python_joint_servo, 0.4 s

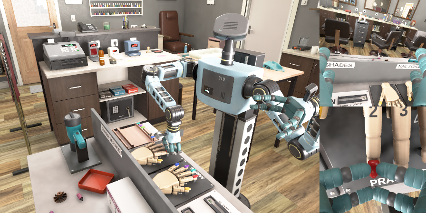R joints 92 11 -107 93 -90 75 10, 418 12 17, 1 -4 -100, -33 -94 4, 5, tips 19 -9 105, 19 11 106, -19 6 107, -19 -6 107. L joints -3 45 61 123 97 -73 85, 421 431 394, 92 -40 -7, -37 -90 24, 112, tips 19 66 131, 19 -66 131, -19 -66 131, -19 66 131. Torso joints 663. Base. Camera 1051 706 704, -57 -71 -42, -78 62 1
right.servo_j([1.599, 0.196, -1.873, 1.618, -1.573, 1.314, 0.182])
right.gripper.move(0.005)
right.move_thumb(0.019, -0.009, 0.105)
right.move_index(0.019, 0.011, 0.106)
right.move_middle(-0.019, 0.006, 0.107)
right.move_ring(-0.019, -0.006, 0.107)
left.servo_j([-0.048, 0.787, 1.063, 2.139, 1.698, -1.269, 1.481])
left.gripper.move(0.112)
left.move_thumb(0.019, 0.066, 0.131)
left.move_index(0.019, -0.066, 0.131)
left.move_middle(-0.019, -0.066, 0.131)
left.move_ring(-0.019, 0.066, 0.131)
torso.move(0.663)
base.move(0.000, 0.000, 0.000)

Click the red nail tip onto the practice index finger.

right.servo_j([1.604, 0.206, -1.862, 1.624, -1.550, 1.327, 0.172])
right.gripper.move(0.000)
right.move_thumb(0.019, -0.004, 0.105)
right.move_index(0.019, 0.001, 0.103)
right.move_middle(-0.019, -0.001, 0.103)
right.move_ring(-0.019, 0.001, 0.103)
left.servo_j([-0.046, 0.792, 1.065, 2.140, 1.699, -1.270, 1.486])
torso.move(0.662)
